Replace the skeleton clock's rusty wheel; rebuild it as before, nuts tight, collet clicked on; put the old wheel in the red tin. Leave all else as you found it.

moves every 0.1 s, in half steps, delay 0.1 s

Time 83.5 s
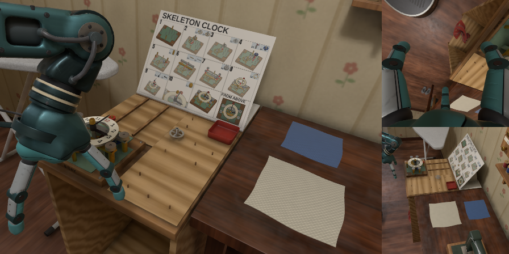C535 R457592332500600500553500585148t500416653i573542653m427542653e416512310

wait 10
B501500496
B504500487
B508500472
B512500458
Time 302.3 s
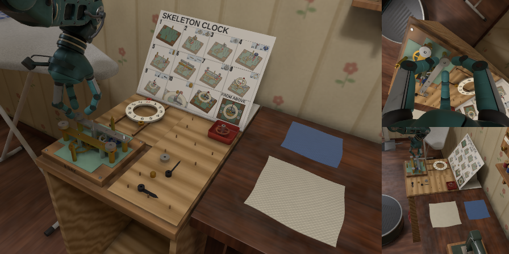C535 R436603407500600501533499594030t500476652i520512652m480512652e434520362

R498500501500382497500
R500500500500384497500
R500500500500382497500
R499500498500382497500
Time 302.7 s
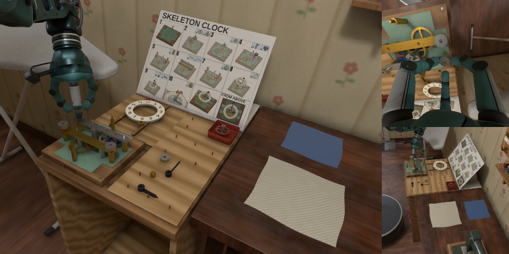C535 R436603407499600501443498582030t500476652i520512652m480512652e425524358

R497500500500382497500
R499502498500382497500
R499502498500382497500
R500500497500384497500
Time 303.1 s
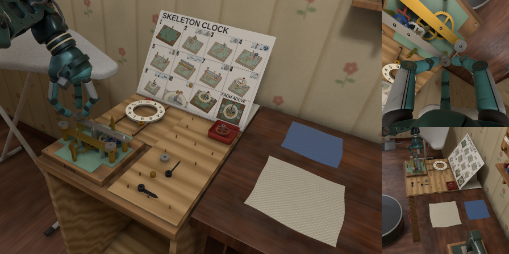C535 R436603407500600501401500513030t500476652i520512652m480512652e422532344

R499500498502382499500
R500500500502382499500
R500500500502386499500
R500500500502390499500
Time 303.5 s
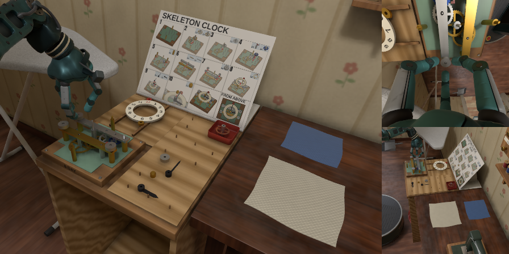C535 R436603407500600500417500444030t500476652i520512652m480512652e423537333

R500506500503412500500
R500512500504438499500
R500514500506462501500
R500512500506476501500
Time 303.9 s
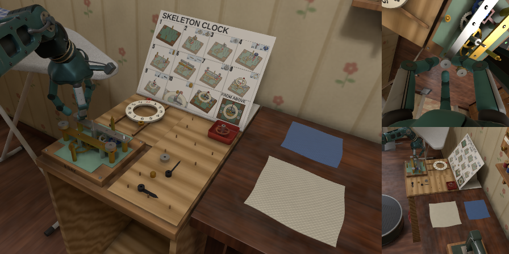C535 R436604407501600502461502408030t500476652i520512652m480512652e425539325

R502508499503486500500
hold
hold
hold
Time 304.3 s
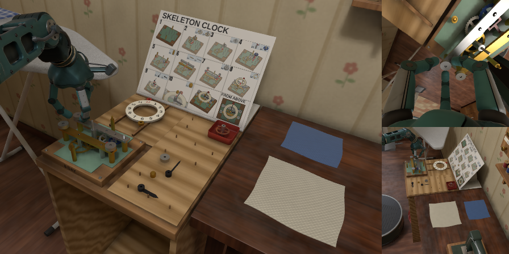C535 R436606407500600504468504405030t500476652i520512652m480512652e426539323

hold
hold
R499502498
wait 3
Rt500503500i497498500m504498500
R500500500500502500500t500504500i496498500
Rm504497500
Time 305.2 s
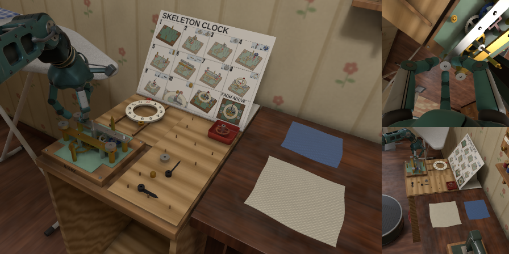C535 R436606407500600504468504405028t500478652i519511652m481511653e426539323

R500500500500504500500t500504500i496498500m505497500
R500500500500510500500t500504500i496498500m500500499
R500500500500522500500i496498500m500500499
R500502500499550503500t500503499i496497498m507496497
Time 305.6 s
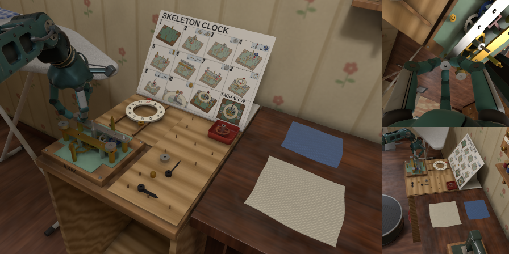C535 R436606407500600504465504406022t500481652i516509653m483510653e425539323

R500502500500580503500t500507496i490494494m513492494
R500502500500600503500m512493495
R500500500501610504500t500508496i489494494m513493494
R500500500501614504500t500509496i487493493m514492493
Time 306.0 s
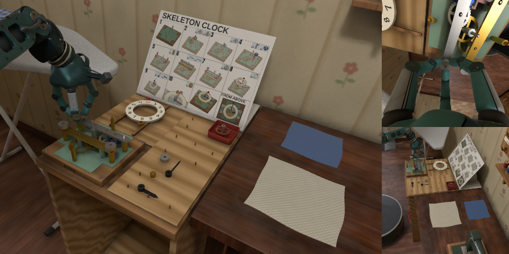C535 R436606407500600503425502434019t500482652i515509652m484509652e424538328

R500500500501616504500t500511495i485492492m516491492
R500500500499616503500t500512494i483490490m518490490
R500500500500616503500t500514493i481489488m520489488
R498498501499614506500
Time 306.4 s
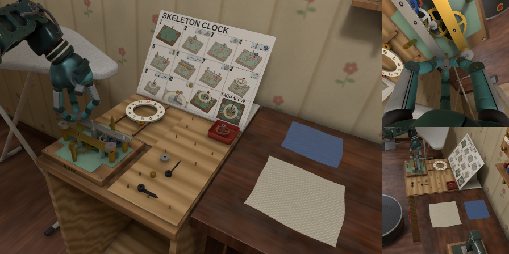C535 R436606407501600504402500520018t500483651i515509652m485509652e422531346

R498498501499614506500
R501498502499614506500
R498498501501614504500
R500498503501614504500
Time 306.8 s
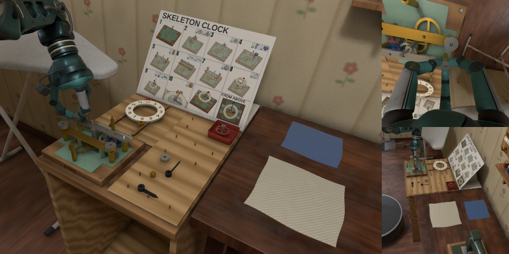C535 R436606407501600504447497585018t500483651i515509652m485508652e426523359

R500498503502616506500t500513494i481489489m519490489
R501498502502616506500i482490489m518490490
R501498502502616506500i481489488m519489488
R501498502502614506500t500514493m519489489
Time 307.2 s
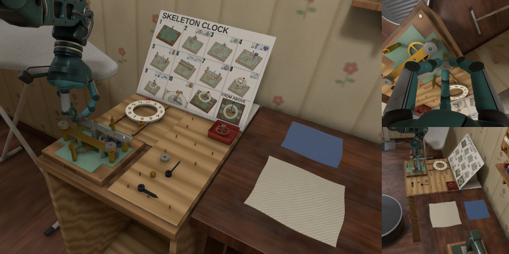C535 R436606407501600504526496597018t500483651i515509652m485509652e433521361

R501498502502616506500
R502500503501616504500
R503500501501616504500
R501502497502594503500i485492492m521488488
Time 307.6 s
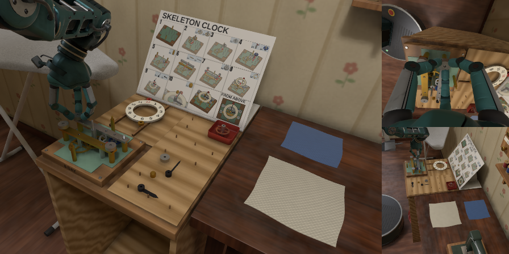C535 R436606407501600503582497557017t500482652i513507650m485509653e436525355

R499506496502566503500t500513494i491495495m518490489
R496510498501536502500t500507497i491495495m513492493
Rt500508496i489494493m514492492
R496510501500504500500t500509496i487493493m514492492
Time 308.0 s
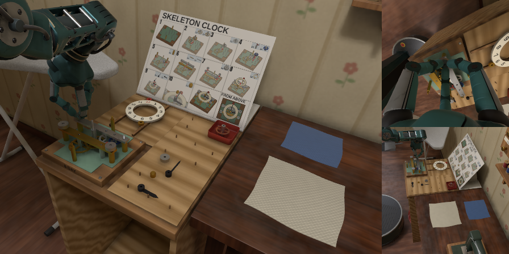C535 R436605407500600504600499510010t500486650i511506650m489507650e436531345

Rt500510495i486492491m515491490
Rm516491490
Rt500507496i489493493m513493492
R496510501502498499500t500500499i498499499m503498498
R496506501500492500500t500492502i507504502m493504501
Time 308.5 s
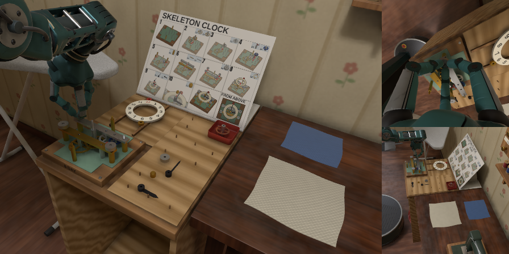C535 R436605407500600503600500508010t500486650i511507650m489507650e436531345

R496502501497484500500t500490503i510506503m491505502
R496496501497474500500t500489504i511506503m489506503
R500490500497464499500t500494502i506503502
R502490499499440498500t500499500i502501500m497502501
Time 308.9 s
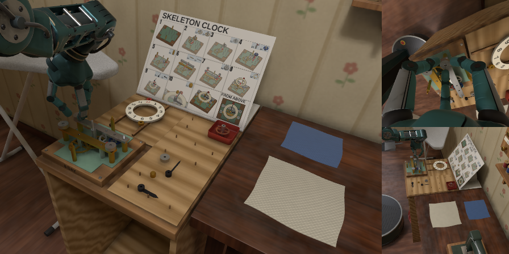C535 R435605407500600502598500518028t500477652i519511652m481511652e436530347

R503494501499412498500m501500500
R500498500499392498500
R498500501499388498500
R498500501499388498500
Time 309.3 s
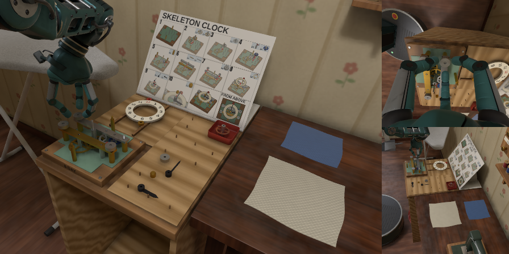C535 R436603407500600502573499568032t500476653i521512652m479512653e436524357

R498500501501388497500
R499498498501386497500
R499500498501386497500
R499500498498388497500
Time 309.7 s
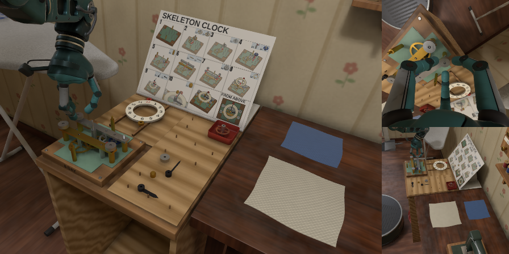C535 R436603407500600502502498600031t500476652i521512652m480512653e430520363

R500500500498388497500
R500500500500388497500
R499500498502388499500
R499496498500408497500
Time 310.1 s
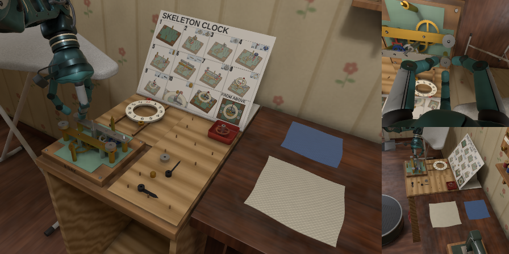C535 R436603407500600501423499564031t500476652i521512652m480512653e423528353

R500488497499436498500
R500484500499458498500
R500486500500470500500
R498492501500482500500
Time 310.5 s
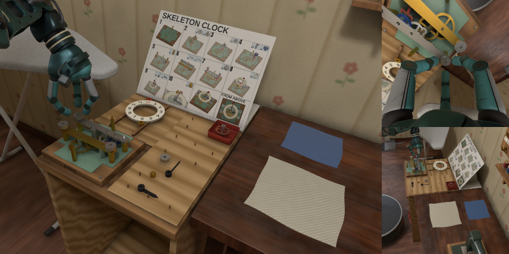C535 R436601407500600500403500525031t500476652i521512652m480512653e422531346

hold
hold
hold
hold
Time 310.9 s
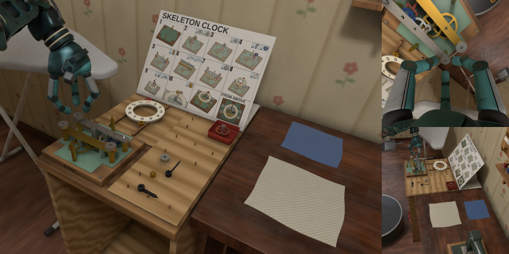C535 R436600407500600500402500520031t500476652i521512652m480512653e422532345

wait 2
R512492496500498500500t500499500m499501500
R528486491500494500500
R549478483500488500500
R566474476500482500500
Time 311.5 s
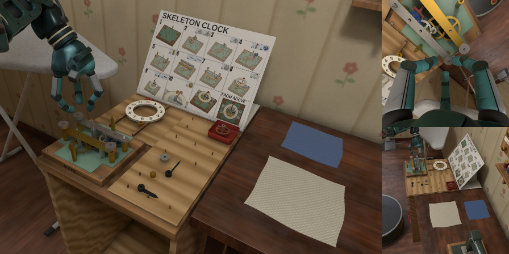C535 R439598406500600500401500517032t500475652i521512652m479512653e423532344

R583476472500474500500
R594488467500468500500
R600504465500464500500
R598518466502462499500
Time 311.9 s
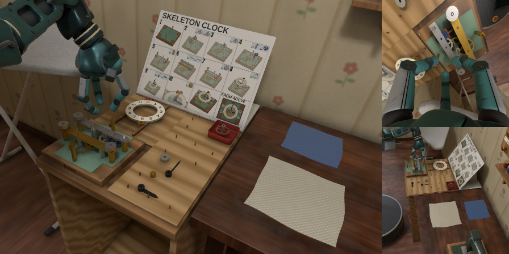C535 R459595399499600500400499494033t500475653i521512652m479512653e430537333

R596524467500462497500
R595526468500462497500
R595534468500462497500
R592542470502464499500
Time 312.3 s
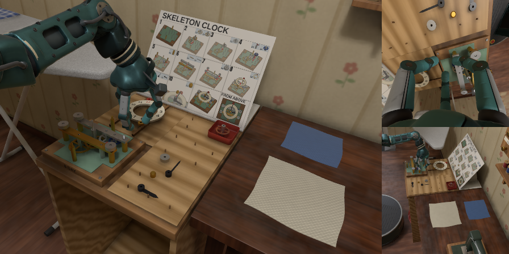C535 R477599393500600500404500470033t500475653i521512652m479512653e433538328

R581546473502472499500
R567544478502478499500
R541538486500486500500
R518532495500492500500
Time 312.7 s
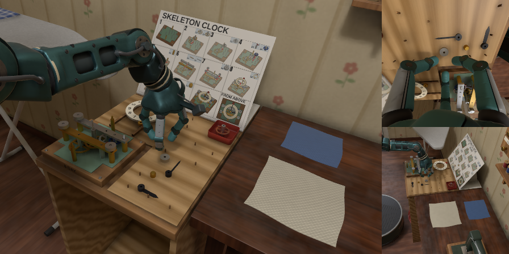C535 R492608388500600500412500453033t500475653i521512652m479512653e438537327

R502520499
hold
hold
hold
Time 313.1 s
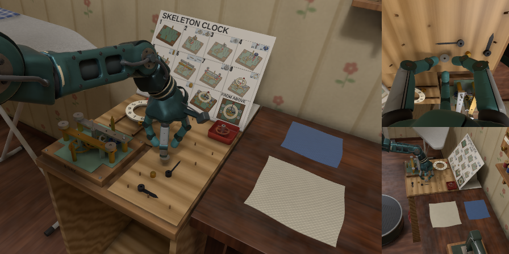C535 R493612387499600500413500451033t500475653i521512652m479512653e440537327

hold
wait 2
R501508502
R504520502
R504530502
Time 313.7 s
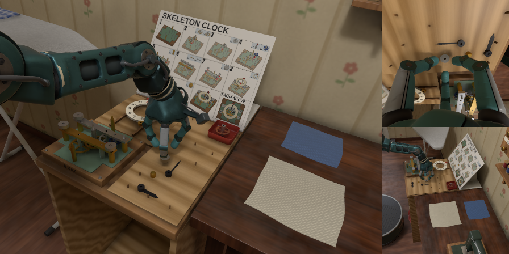C535 R493614388500600500413500451033t500475653i521512652m479512653e441537328

R503536500
R500532500
R500522500
hold
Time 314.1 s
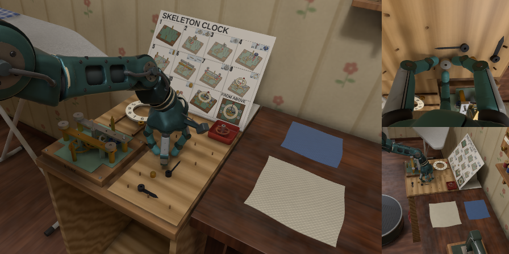C535 R494620388499600500413500451033t500475653i521512652m479512653e442535331

R499504498
hold
hold
R500500500t500503500i498499500m503498500
Rt500505500i496498500m505497500
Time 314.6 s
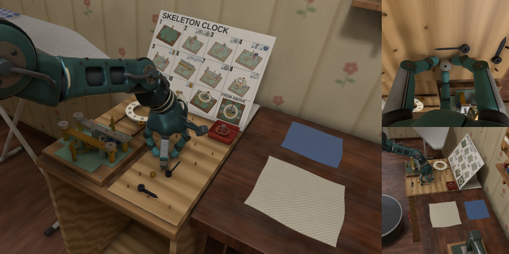C535 R494620388500600500413500451032t500475652i521512652m479512653e442535331

Rt500505500
Rt500505500i496498500m505497500
Rt500505500i496498500m505497500
Rt500505500i496498500m502499500
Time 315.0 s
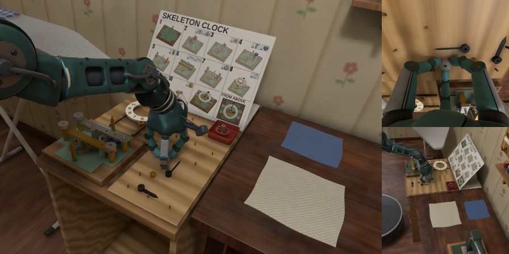C535 R494620388500600500413500451021t500482653i517510653m484509653e442535331

Rt500502499i497499499m504498498
Rt500505497i492496496m509495495
Rt500509495i488493493m514492492
Rt500508497i490495495m511494495
Rt500507497
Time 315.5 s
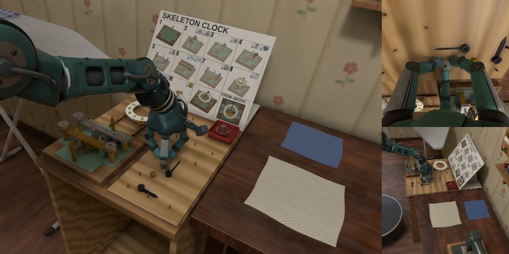C535 R494620388500600500413500451019t500482652i516509652m485509652e442535331

hold
hold
R500494500
R500484500e500484500
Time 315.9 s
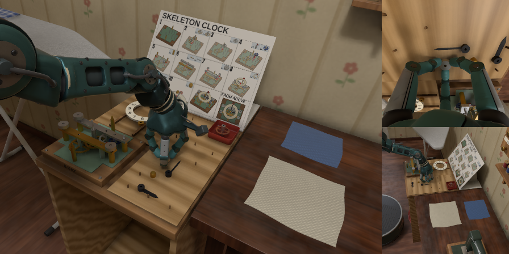C535 R494620388500600500413500451019t500482652i516509652m485509653e442535331

R500472500e500470500
R501468502e501464502
R500480500e500478500
hold
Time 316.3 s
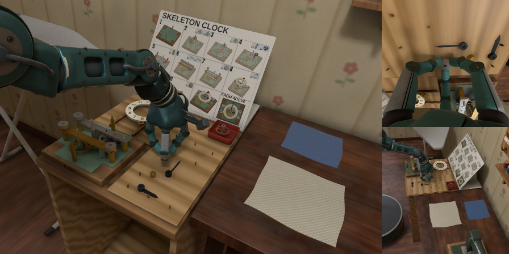C535 R494616388500600500413500451019t500482652i516509652m485509653e442531331

hold
R494490502499496498500
R485476503499492498500
R470456502499486498500
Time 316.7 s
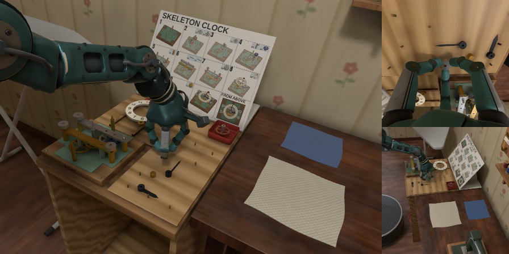C535 R493613388500600500414500449019t500482652i516509652m485509653e441531329

R455440502500478500500
R435440504500470500500
R419450505500466500500t500509496i490494495m511493494
R413468504498468501500t500510495i488493494m513492493
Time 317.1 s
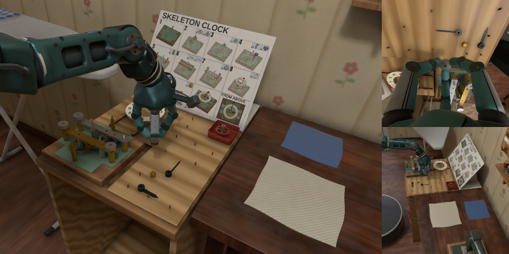C535 R485604389501600500422501438019t500482652i516509652m485509653e435533323

R420484504500474503500i488492493m513492492
R446504503500482503500t500511495i488492493
R474518501501490502500t500510495i488492493m513492493
R493516500t500507497i492495496m509494496
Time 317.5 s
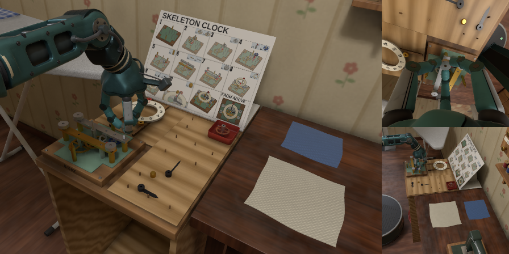C535 R469600389501600500435500424019t500482652i516509652m485509652e429535316

Ri492495496m509494496
R501500502i492495496
Rm509494495
hold
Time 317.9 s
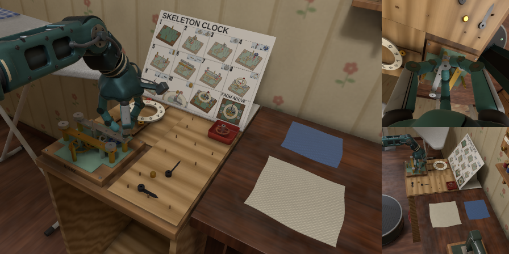C535 R468602389500600500436500423019t500482652i516509652m485509653e429535316

hold
hold
R500508500
R500514503
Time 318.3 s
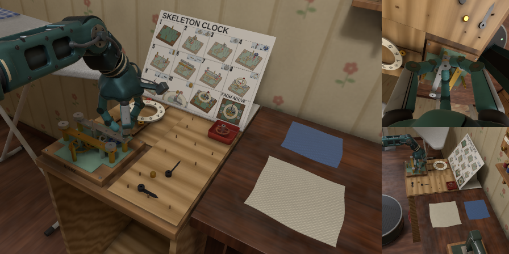C535 R468602389500600500436500423019t500482652i516509652m485509652e429535316

R498518501
R500516500
R500514500t500508496i491494495m509494495
Rt500507497i492494496
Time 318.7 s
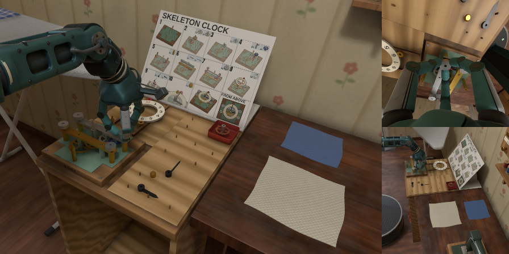C535 R468606389500600500436500423019t500482652i516509652m485509652e429535317

hold
Rt500508497i490493495m510493495
Rt500507497i491494496m509494496
Rt500508497i490493495m510493495
Rt500509496i488492494m512492494
R500500500t500510495i487491493m513492493
Ri487491493m513492493
Rt500508496i489493494m511493494
Rt500507497i492494496m509494496
R501500502500502500500i491494495
R501500502500508500500i491494496
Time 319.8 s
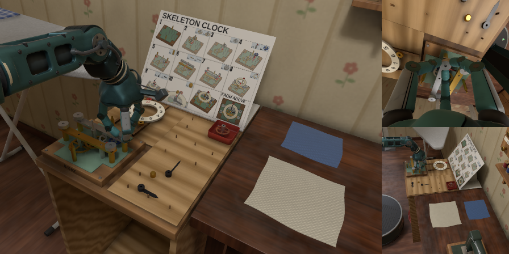C535 R468606389500600500435500424019t500483652i516509652m485509653e429535317

R501500502500520500500i491494495m509494495
R500500500500534500500t500508496i490493494m511493494
R500500500500560500500t500507497i491494495m509494495
R500500500500584500500i492494496
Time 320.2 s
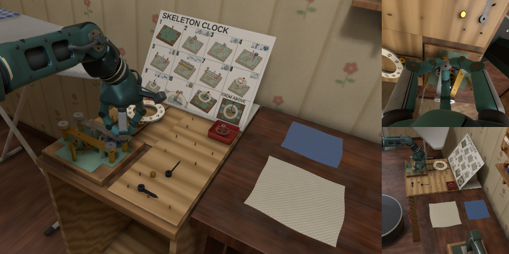C535 R468606389500600500423500436019t500482652i516509652m485509652e429534318

R500500500500602500500i491494496m509494495
R500500500500610500500t500509496i490493495m511493494
R500500500500612500500t500510495i489492494m512492493
R498500501498612501500t500511495i488492493m513492493
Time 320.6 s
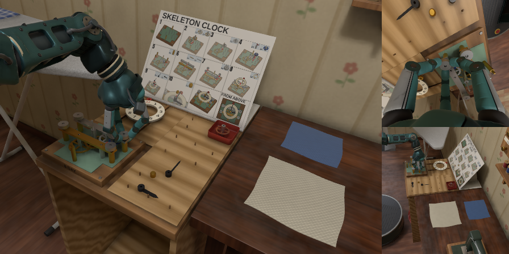C535 R468606390500600501400500503019t500482652i516509652m485509652e431533327

R500500500498612501500i488492493m513492493
R500500500498612501500i488492493
R498500501500612500500i489492494
R498500501500612500500i489492494
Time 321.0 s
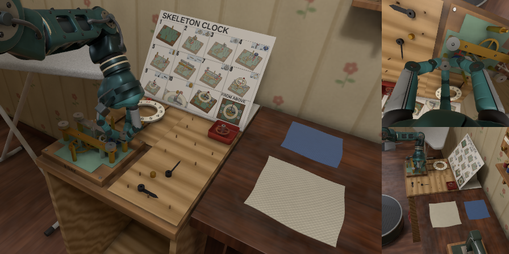C535 R468606390501600501440500580019t500482652i515509651m485509652e437525345

R498500501501612502500i489492494
R498500501500612503500i489492494
R498498501500612503500i489492494m513492493
R498498501501612502500i489492494m513492493
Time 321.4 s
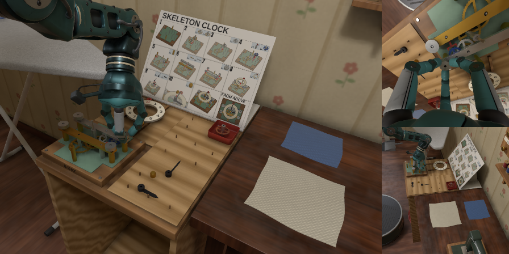C535 R468606389501600500515500599019t500482652i515509651m485509652e446518353

R498500501501612502500i489492494m513492493
R498500501501610502500i489492494m513491493
R498498501501610502500i489492494m513491493
R498500501503612500500i489492494m513491493
